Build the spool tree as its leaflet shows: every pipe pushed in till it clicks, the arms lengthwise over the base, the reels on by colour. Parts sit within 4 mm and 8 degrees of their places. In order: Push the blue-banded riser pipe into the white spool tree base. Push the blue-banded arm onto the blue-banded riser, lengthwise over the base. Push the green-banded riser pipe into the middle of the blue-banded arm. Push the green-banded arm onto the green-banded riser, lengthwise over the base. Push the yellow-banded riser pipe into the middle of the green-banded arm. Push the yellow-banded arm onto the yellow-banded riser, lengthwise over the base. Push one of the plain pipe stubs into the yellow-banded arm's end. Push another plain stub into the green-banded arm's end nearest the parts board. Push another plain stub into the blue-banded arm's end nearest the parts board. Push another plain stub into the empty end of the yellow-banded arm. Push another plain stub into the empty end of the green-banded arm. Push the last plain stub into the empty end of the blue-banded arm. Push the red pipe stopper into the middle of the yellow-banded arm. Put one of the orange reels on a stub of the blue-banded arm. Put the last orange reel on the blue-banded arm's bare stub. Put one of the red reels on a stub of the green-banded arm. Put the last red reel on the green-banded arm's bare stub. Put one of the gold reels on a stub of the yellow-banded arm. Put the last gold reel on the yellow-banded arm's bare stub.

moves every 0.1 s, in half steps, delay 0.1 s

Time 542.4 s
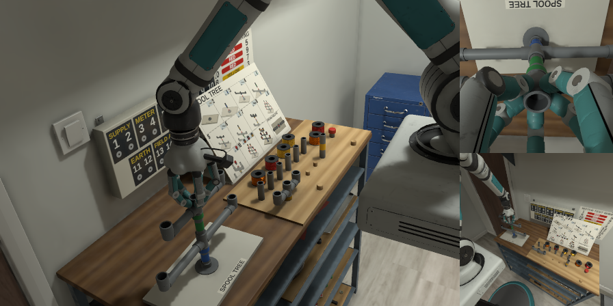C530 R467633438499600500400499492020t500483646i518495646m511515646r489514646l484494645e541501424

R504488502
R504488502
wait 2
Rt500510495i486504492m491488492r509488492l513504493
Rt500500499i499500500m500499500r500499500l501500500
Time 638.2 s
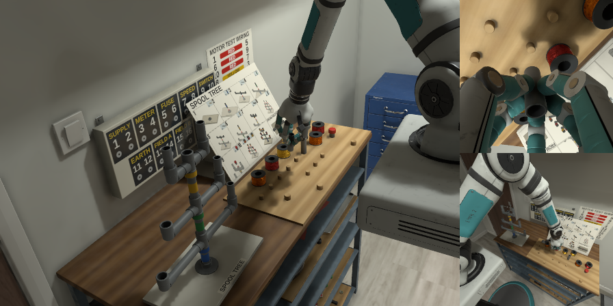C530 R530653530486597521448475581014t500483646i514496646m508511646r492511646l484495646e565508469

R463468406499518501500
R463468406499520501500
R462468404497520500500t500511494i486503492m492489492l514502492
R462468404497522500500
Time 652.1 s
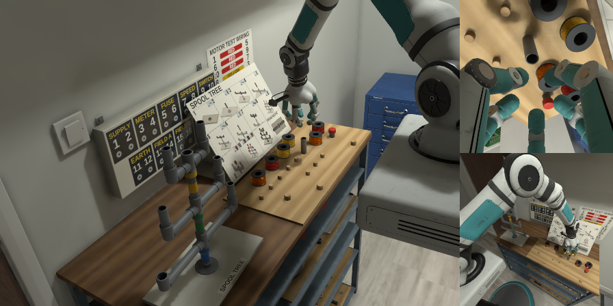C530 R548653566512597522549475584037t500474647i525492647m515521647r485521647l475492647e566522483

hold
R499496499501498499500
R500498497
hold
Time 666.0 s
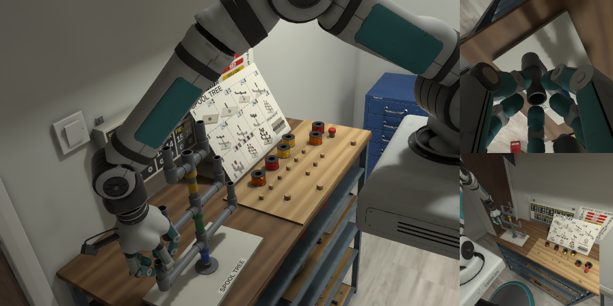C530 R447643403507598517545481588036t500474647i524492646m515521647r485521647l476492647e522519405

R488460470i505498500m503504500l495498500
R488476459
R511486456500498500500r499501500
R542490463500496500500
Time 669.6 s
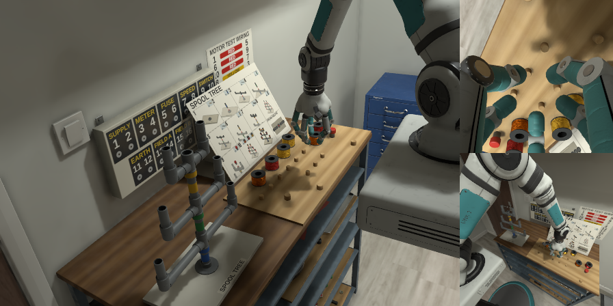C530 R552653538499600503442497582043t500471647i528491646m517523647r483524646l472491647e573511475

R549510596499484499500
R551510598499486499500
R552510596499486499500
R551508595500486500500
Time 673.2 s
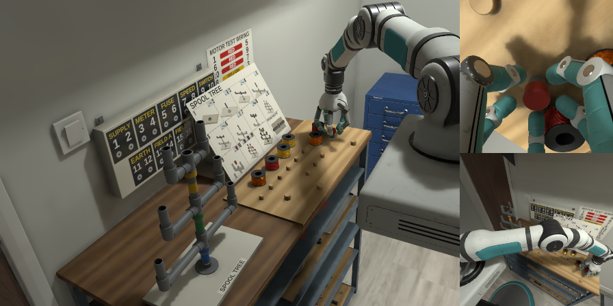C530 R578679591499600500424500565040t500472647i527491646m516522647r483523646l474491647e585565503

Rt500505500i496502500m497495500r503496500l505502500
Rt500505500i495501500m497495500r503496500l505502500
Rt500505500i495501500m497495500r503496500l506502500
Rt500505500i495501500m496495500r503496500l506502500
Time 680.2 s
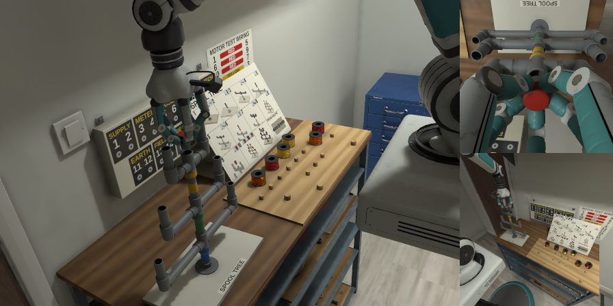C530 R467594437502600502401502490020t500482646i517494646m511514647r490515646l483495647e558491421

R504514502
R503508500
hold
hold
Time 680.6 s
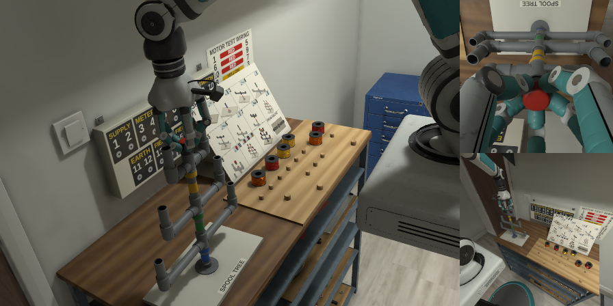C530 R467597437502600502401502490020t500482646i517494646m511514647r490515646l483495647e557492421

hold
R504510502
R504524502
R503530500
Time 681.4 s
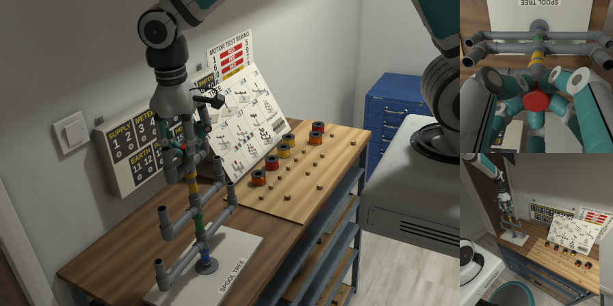C530 R467601437501600502401501490020t500482646i517494645m511514646r489514646l483495647e555492421

R504508502
R504498502
R504490502
R504490502
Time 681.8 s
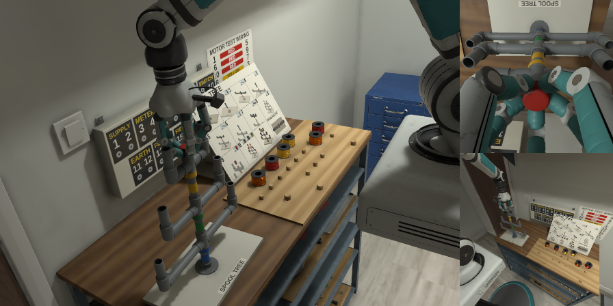C530 R467600437502600502401503490020t500482646i517494646m511514647r490514646l483495647e556492421

R504490502
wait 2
Rt500515492i481506488m487482487r512484488l521507487
Rt500505498i493502497m495494497r504494497l508502497
Rt500499500i501500500m500501500r499500500l499500500
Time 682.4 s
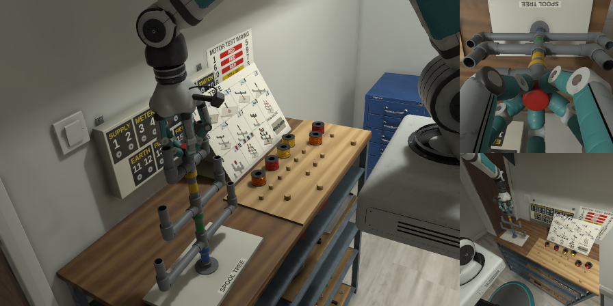C530 R467600437502600502401502490020t500482647i517494646m511514647r489515646l483494647e556492421

hold
Rt500500499m500500499r500500499
Rt500500499i500500499m500500499r500500499l500500499
Rt500497499i502499499m502502499r499502499l498499499
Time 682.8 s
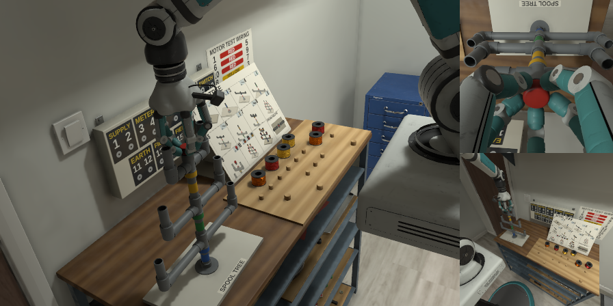C530 R467599437502600502401502490024t500480647i519494646m512516647r488516646l481494648e556492421

Rt500496499i503499499r498503499l497499499
Rt500497500i503499500m502502500
Rm501502500r499501500l497499500
Ri500500501r500500501l499499500
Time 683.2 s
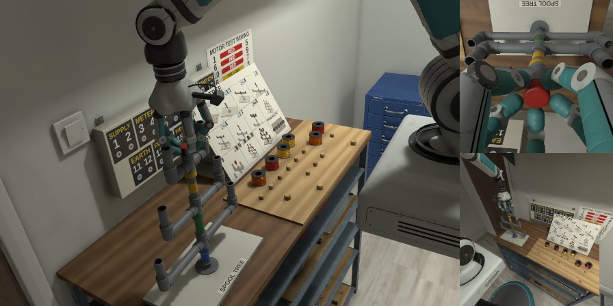C530 R467599437502600502401502490031t500476646i522493646m514518647r486518645l478493647e556492421

Ri500500501r500500501
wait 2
R503484500t500496500i504499500m502503500r498504500l496499500
R504466502t500493500i507498500m504506500r496507500l493498500
R506450500t500490500i510497500m506508500r494509500l490497500
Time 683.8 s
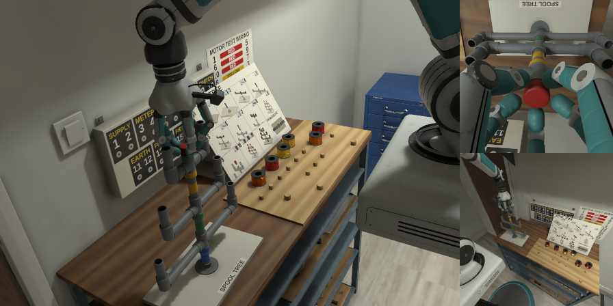C530 R467597437502600502401502490035t500474646i524492647m515520646r485520646l476492647e558491421

R511446500t500489500i511496500m507510500r493509500l489497500
R530456499t500490500i510497500m506509500r494508500l490497500
R551474499497500500500t500494500i507498500
R578490498
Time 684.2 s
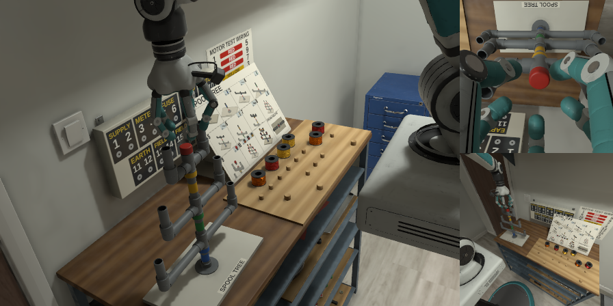C530 R471587437502600502401502490060t500462646i535488647m522531646r478530646l464488647e566488420

R599502497496500501500m501501500
R606512502496498501500
R604520512494498500500
R591532532492500500500
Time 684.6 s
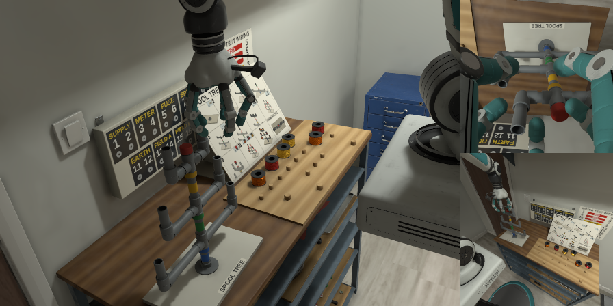C530 R492589437501600499401501489063t500460646i538488647m523532646r477532646l462488647e584485417

R575546553493500501500
R553558568493498501500
R534564577493498501500
R520566585493500501500
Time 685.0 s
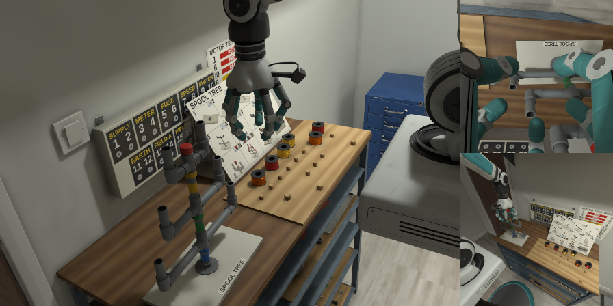C530 R506600449499600492401499488063t500460646i538488647m523532646r477532646l462488647e584485419

R510566587493500501500
R503566588493498501500
R499566589493498501500
R499566589493500501500
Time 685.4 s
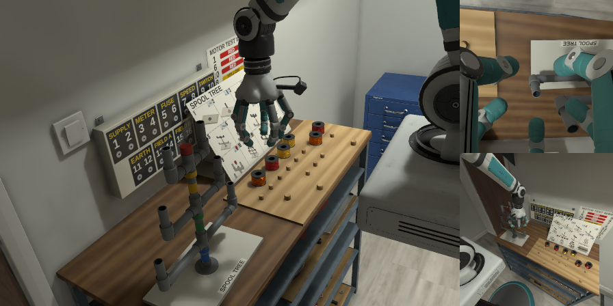C530 R507617470499599485401497487063t500460646i538488647m523532646r477532646l462488647e570489432

R499566586494500503500
R499564586493498504500
R500564588493498504500
R500566588494500503500
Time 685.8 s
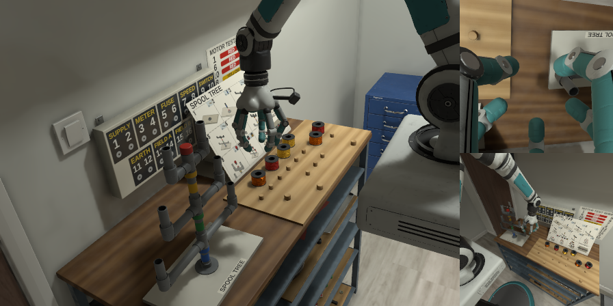C530 R507630487497598479401494487063t500460646i538488647m523532646r477532646l462488647e559499450

R499566586494500503500
R497564585494498503500
R499564583496498501500
R500566585496500501500
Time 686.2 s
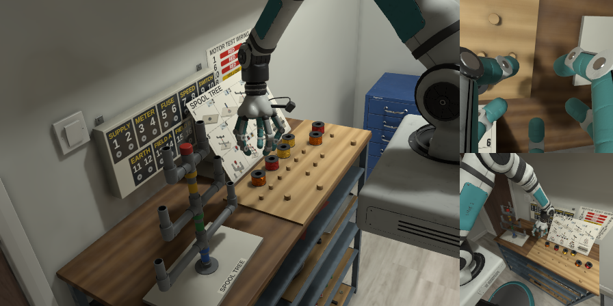C530 R506644506496596473401492486063t500460646i538488647m523532646r477532646l462488647e552514468

R500566585496500501500
R499560578496500501500
R498552568
R500538550500500503500
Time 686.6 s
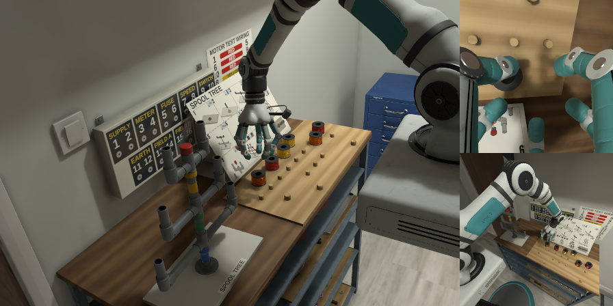C530 R506659524496595469401491486063t500460646i538488647m523532646r477532646l462488647e550532481

R499522531
R500508514
R501502501
R501498499
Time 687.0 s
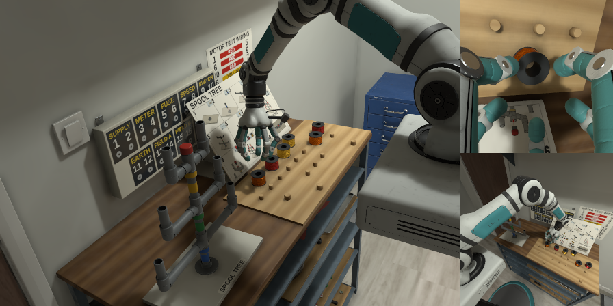C530 R505663530495595469401490486063t500460646i538488647m523532646r477532646l462488647e549537484

R501498499500500500500
hold
R501500499
R502508496
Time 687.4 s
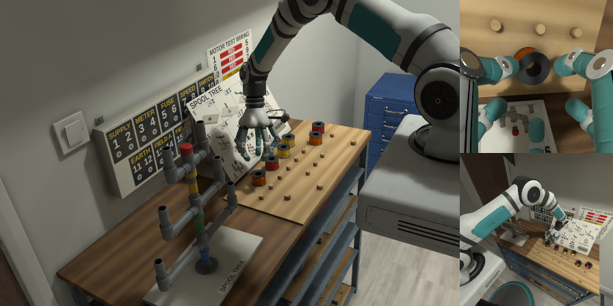C530 R505664530495595469401490486063t500460646i538488647m523532646r477532646l462488647e549537484

R502518490
R502534484
R502546482
R500552486
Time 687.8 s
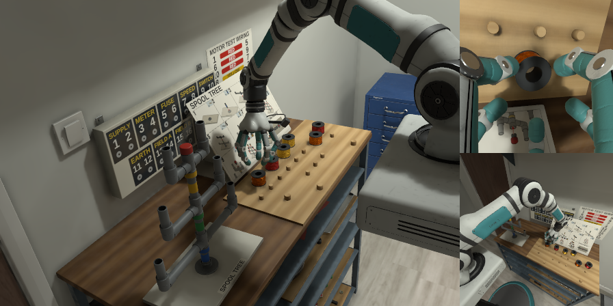C530 R505671528495595469401490486063t500460646i538488647m523532646r477532646l462488647e548541485

R502552490
R502540496
R503526497
R503512497
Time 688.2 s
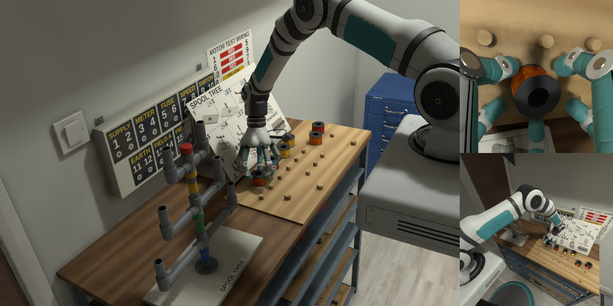C530 R505680526495595469401490486063t500460646i538488647m523532646r477532646l462488647e547547486

hold
hold
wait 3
R499498499
hold
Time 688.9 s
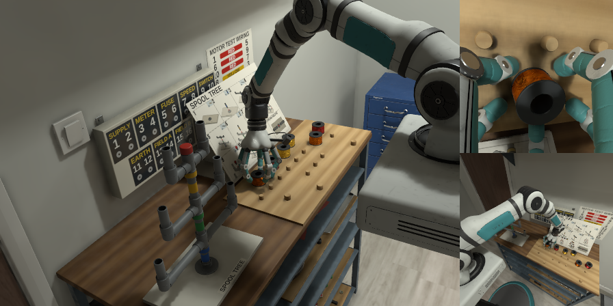C530 R505681526495595469401490486063t500460646i538488647m523532646r477532646l462488647e547547486

R500498497
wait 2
Rt500503500i497501500m498497500r501498500l503501500
Rt500505500i495502500m497496500r502497500l505502500
Rr502497500
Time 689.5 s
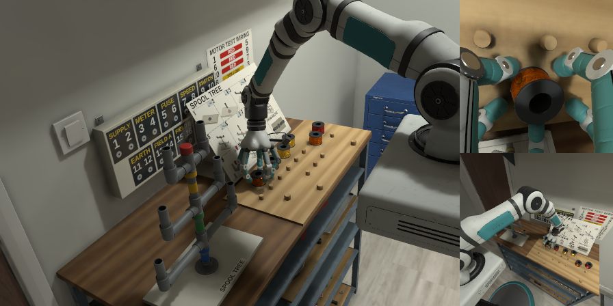C530 R505681526495595469401490486059t500463646i536488647m522530646r478531646l464488647e546547486

Rt500505500i495502500m497496500r502497500l505502500
Rt500505500i495501500m497496500r502497500l505501500
Rt500505500i495501500r502497500l505501500
Rt500505500i495501500m497496500r502497500l505501500
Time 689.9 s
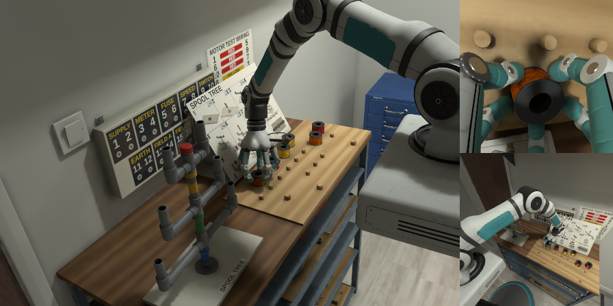C530 R505681526495595469401490486049t500469647i531490647m519526646r480527646l469490647e546547486

Rt500500501i500500499m497496500r502497500l501500500
Rt500499500i500500499m500499500r502497500
Rr502497500
Rm500500499r503497500
Rt500502499i498500500m498498499r500499500l503501499
Rt500507498i493502497m495493497r504495497l508503497
Rt500511496i487504495m491488495r507490495l514505494
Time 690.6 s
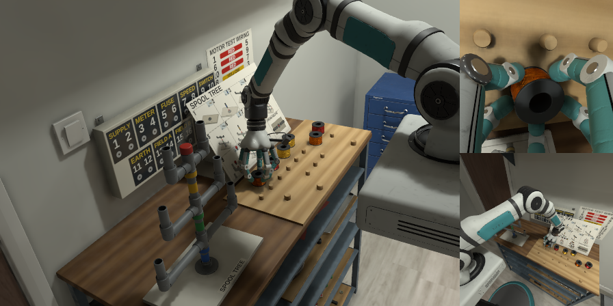C530 R505681526495595469401490486045t500469647i531490647m518525647r483524647l470490647e546547486

Rt500512495i484505493m490486493r509488493l516506493
Ri485505494
R501490499i486504494
R501478499r508488494
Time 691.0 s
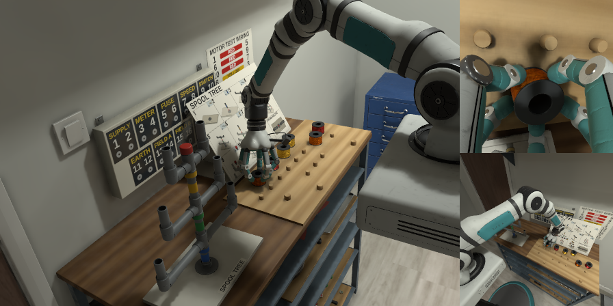C530 R505681526495595469401490486042t500471646i529491646m517524646r484523646l471491646e547547486

R501464499
R502452496500502500500
R498440489500506500500
R494428473500508500500
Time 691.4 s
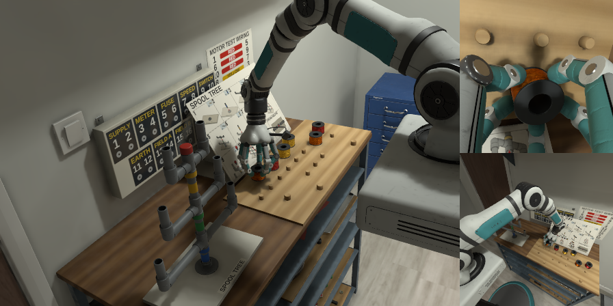C530 R505673526494595469401490487042t500470646i529491646m517524646r483523646l471491646e548539484

R487422454500510500500
R482426437499514499500
R478432427499518499500
R477436423500518500500
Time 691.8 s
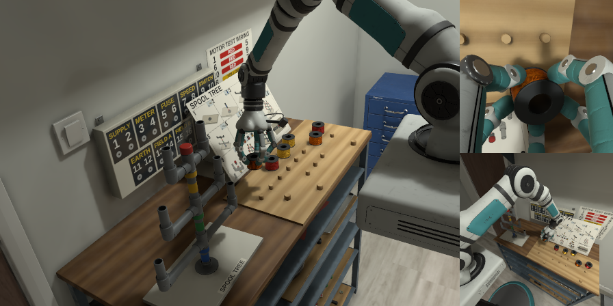C530 R502657515492595470400491497042t500471646i529491646m517524646r483523646l471491646e549523474

R477436423499518501500
R477438423499518501500
R478438424497518500500
R478436424499516499500
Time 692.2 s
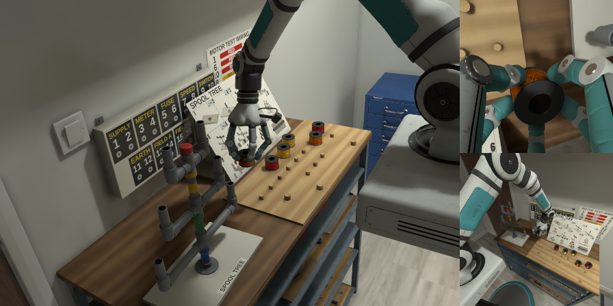C530 R496644498487595472401490511042t500471646i529491646m517524646r483523646l471491646e551509461

R479440429500514500500
R481448436499512501500
R486458450497508500500
R490470466
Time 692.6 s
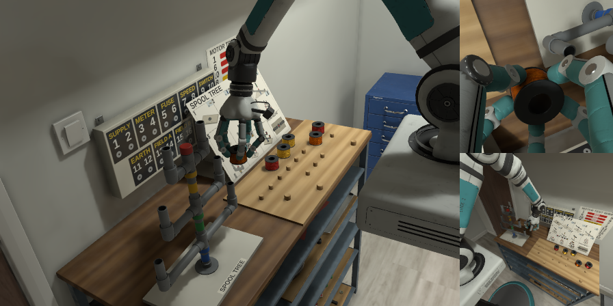C530 R491632483485595473403490521042t500471646i529491646m517523646r483523646l471491646e555500449

R496482481500502500500
R502490493
R504496499499500501500
hold
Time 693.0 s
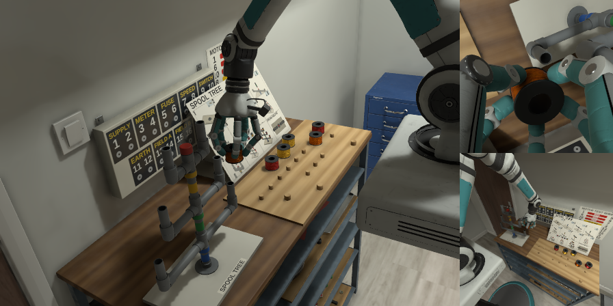C530 R490629479484595473403491523042t500471646i529491646m517523646r483523646l471491646e555499447

hold
R497504491500498500500
R493510481501496499500
R488520470503494497500
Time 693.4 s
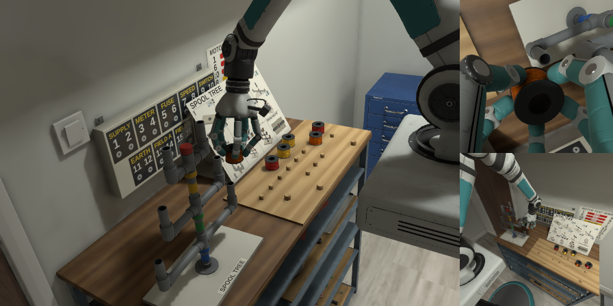C530 R489630478485595473403491522042t500471646i529491646m517523646r483523646l471491646e554500447

R483528461503494497500
R485532467501494499500
R491532476
R498528489
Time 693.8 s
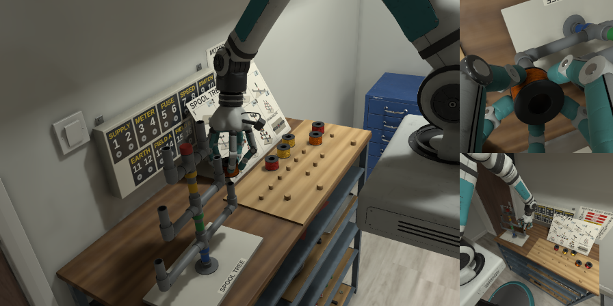C530 R486636471488596474402492517042t500471646i529491646m517523646r483523646l471491646e549502446

R503522497
R504518502
R503514500i487504495m490488493r507488494
hold
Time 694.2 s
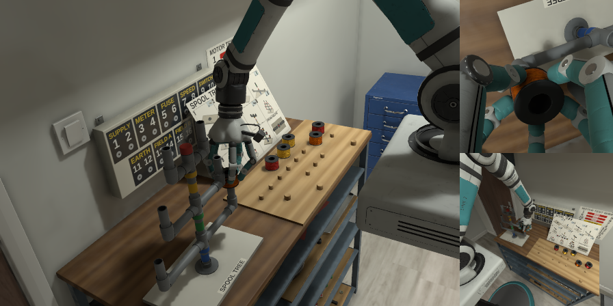C530 R485642470488596474402492517042t500471646i529491646m517524646r483523646l471491646e547504448

R501502499
hold
hold
hold
R503512500
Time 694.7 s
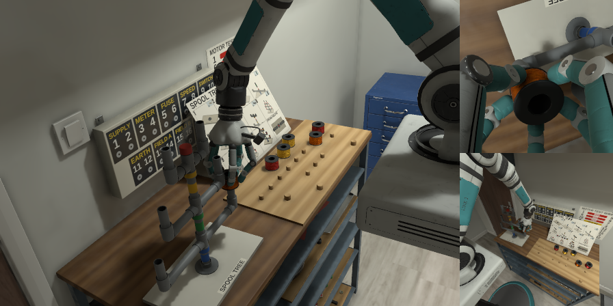C530 R485643470488596474402492517042t500470646i529491646m516524646r483523646l471490646e546505448

R503526500l515507493
R503534500
R503532500
R503524500
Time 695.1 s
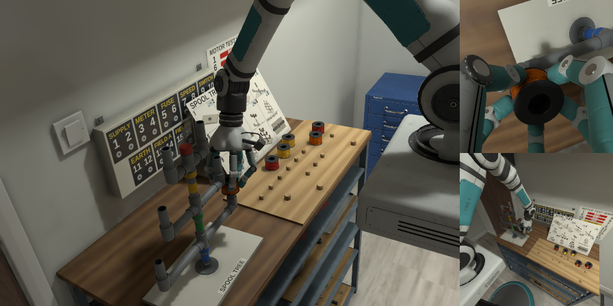C530 R485650470488596474402492517042t500471646i529491646m516524646r483523646l471490646e543508451

R503514500
hold
Ri487503495m492487494r508489495
R501500499
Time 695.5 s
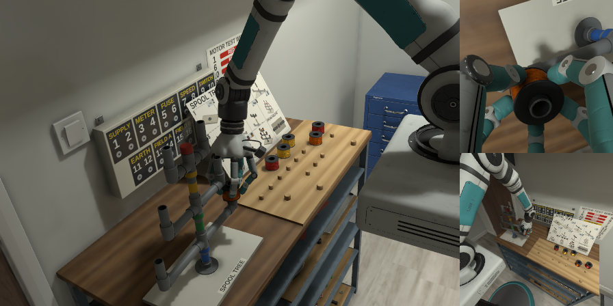C530 R485652470488596474402492517042t500471646i529491646m516524646r483523646l471490646e542509451

hold
Rt500508497i490502496m493490495r506492496l512506495
Rt500503499i497501499m498497499r502497499l504502499
Rt500499500i501500500m500501500r499500500l499500500
Rr499501500
Rt500499500m500501500
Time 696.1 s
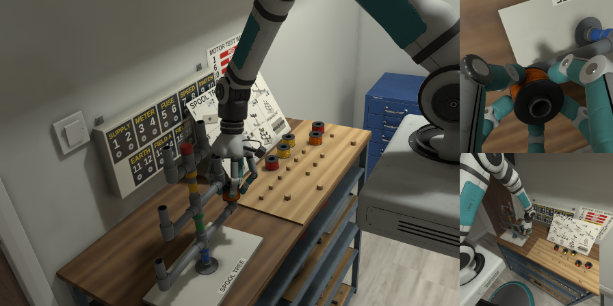C530 R485652470488596474402492517046t500468647i531490646m517525646r482525646l469490647e542509451

Ri501500500m501501500r500501500l499500500
Rt500497500i503499500m502502500r498502500l497499500
Rt500496500i504499500m502503500r498503500l496499500
Ri502499500
Rt500499500m501502500
Rm501501500r499502500
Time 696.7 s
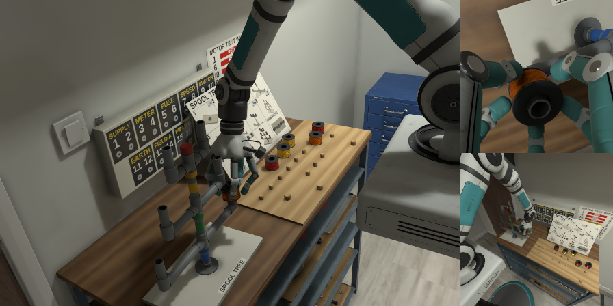C530 R485652470488596474402492517054t500465647i534489646m520528646r480528646l465489647e542510451

Rm501501500
Rt500499500m501501500
hold
Ri501500500l501500500
Rm501500500
hold
hold
R504498502
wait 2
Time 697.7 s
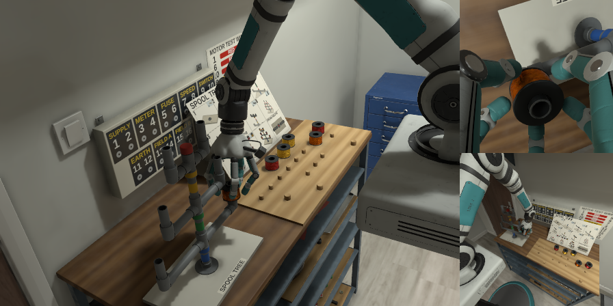C530 R485652470488596474402492517056t500464647i534489646m521529646r479529646l466489647e542510451

hold
R503484500t500497500i503499500m502503500r498503500l496499500
R503466500t500496500r497504500
R504446502i503499500m502503500
R507434502
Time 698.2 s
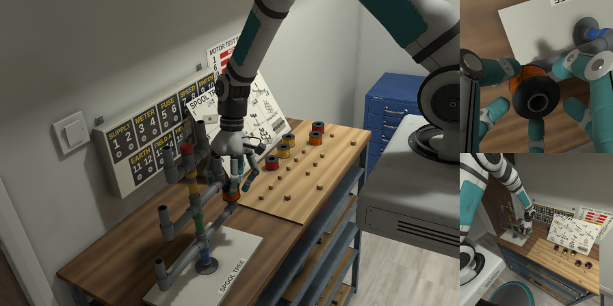C530 R485647470488596474402492517062t500461647i537488646m523531646r477531646l463488647e545506449

R521438508501500499500
R538456520503498497500
R554478537504494499500
R565496554506492497500
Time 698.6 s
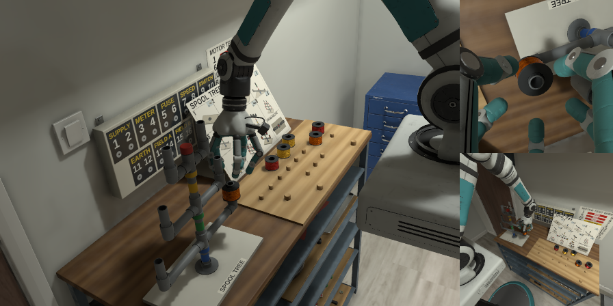C530 R491636473489596475402492516064t500460647i538488646m523532646r476533646l462488647e553500447

R564510574509490495500
R560518584510488493500
R558522588510486493500
R557524589513486493500
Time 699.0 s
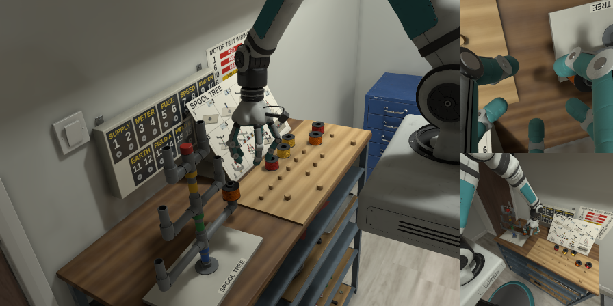C530 R504638490493598481400495507064t500460647i538488646m523532646r476533646l462488647e556502454

R557524589514486492500
R555524588514484492500
R555524588516484491500
R557524589516484491500
